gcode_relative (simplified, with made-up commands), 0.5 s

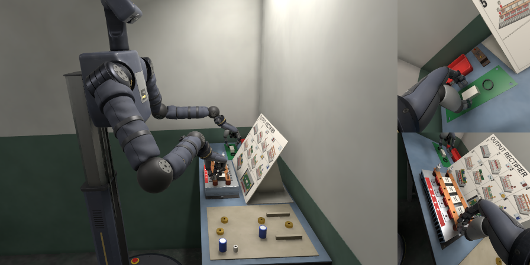R 396 -34 939, 2 2 -100, 75 67 3, 5, tips 16 36 124, 24 54 125, 7 56 125, -10 43 56, -22 42 51. L 515 433 898, 0 0 -100, -100 -3 0, 36, tips 15 -21 125, 24 -73 125, 6 -73 125, -10 -40 66, -22 -39 60. Base. Camera 369 -1039 1475, -3 95 -32, 100 2 -4

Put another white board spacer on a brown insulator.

T1 G91 G1 X0.1 Y0.1 Z2.3 A0.0 B0.0 C0.0 S22.3
T1 M100 (thumb) -0.8 -14.1 1.6
T1 M100 (index) -0.2 16.0 1.3
T1 M100 (middle) 0.1 12.8 1.4
T1 M100 (ring) 0.2 -1.3 2.0
T1 M100 (little) 0.6 -2.0 2.1
T2 G91 G1 X0.0 Y0.0 Z0.0 A0.0 B0.0 C0.0 S36.2
